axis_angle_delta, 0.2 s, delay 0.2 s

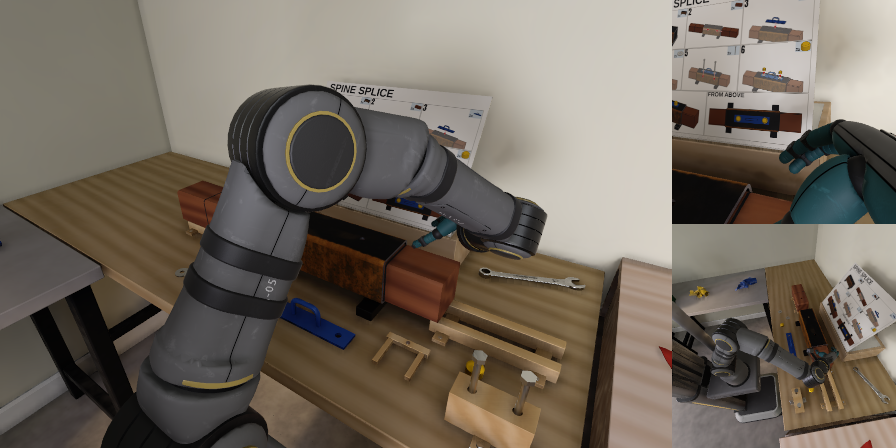R 553 -5 998, 3 77 -64, 100 -4 0, 67, tips 12 0 104, 17 79 105, 3 79 105. Base. Camera -24 -214 1348, 71 51 -48, 57 -82 -2

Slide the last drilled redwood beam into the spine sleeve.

position: 0.0 0.1 0.0; gripper: 6.7; thumb: 0.0 0.1 0.0; index: 0.0 0.0 0.0; middle: 0.0 0.0 0.0
base: 0.0 10.9 -0.1
